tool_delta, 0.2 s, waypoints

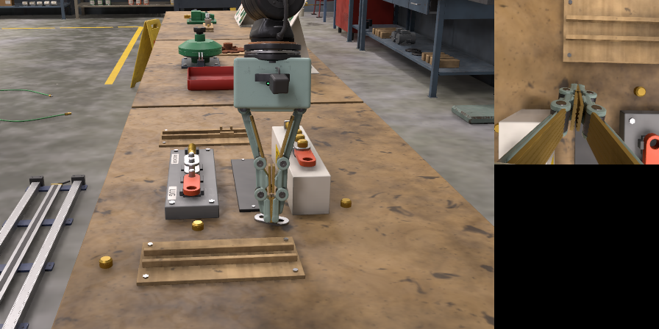R 39 414 942, 0 98 -21, -100 0 4, 0. Camera 1303, 0 34 94, 100 0 0

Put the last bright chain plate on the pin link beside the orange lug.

R503510497499500500540
